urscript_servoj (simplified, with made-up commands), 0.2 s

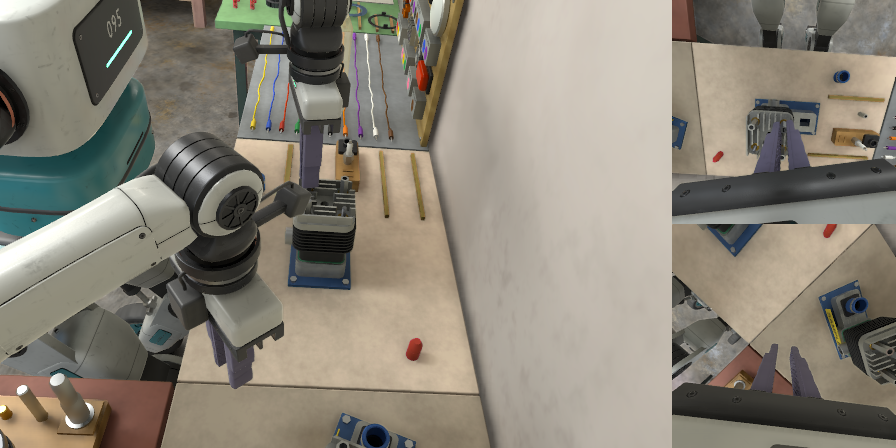R joints 123 79 -113 126 -80 94 7, 340 -340 138, 0 0 -100, 63 -78 0, 22. L joints 126 1 -116 90 -51 70 86, 404 -38 163, 0 0 -100, -23 97 0, 10. Torso joints 279. Base. Camera 417 -621 644, 4 71 -70, 100 2 8
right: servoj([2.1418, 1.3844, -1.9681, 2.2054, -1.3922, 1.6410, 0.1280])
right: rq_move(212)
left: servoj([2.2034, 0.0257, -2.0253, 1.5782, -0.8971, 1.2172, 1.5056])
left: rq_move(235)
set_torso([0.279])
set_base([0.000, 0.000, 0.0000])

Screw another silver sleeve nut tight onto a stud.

left: servoj([2.1510, 0.0505, -1.9661, 1.5793, -0.9654, 1.2617, 1.0797])
left: rq_move(255)
set_base([0.000, 0.000, 0.0005])
